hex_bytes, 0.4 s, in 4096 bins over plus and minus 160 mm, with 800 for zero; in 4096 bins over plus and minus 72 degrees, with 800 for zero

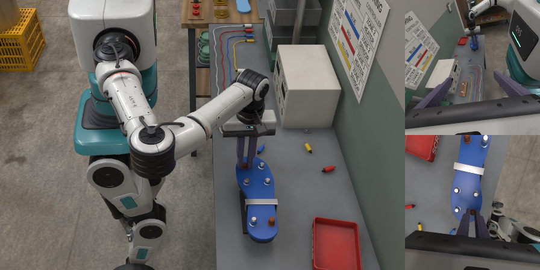R 114 861 806, 0 100 0, -100 0 -6, 14. L 24 594 1314, 24 66 -72, -97 11 -22, 128. Base. Camera 956, 0 69 73, 100 0 0

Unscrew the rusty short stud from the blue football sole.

8008008007FD7FE2B3FF2800800800800800800000800800800
